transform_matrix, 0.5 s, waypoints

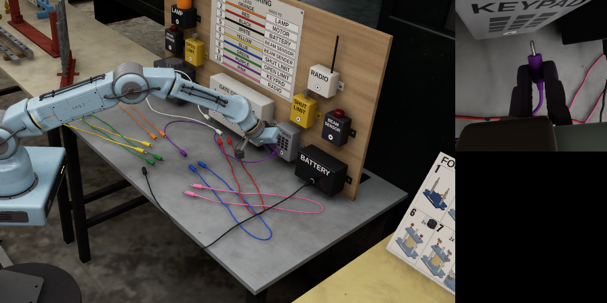R 869 96 80, 65 1 -76, 55 -69 46, 12. Base. Camera 623 -1336 1004, 6 84 -55, 100 -4 5
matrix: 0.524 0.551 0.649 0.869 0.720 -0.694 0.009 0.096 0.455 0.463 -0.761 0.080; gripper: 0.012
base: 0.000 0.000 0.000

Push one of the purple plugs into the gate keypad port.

matrix: 0.607 0.546 0.577 0.870 0.712 -0.696 -0.091 0.112 0.352 0.467 -0.811 0.055; gripper: 0.000
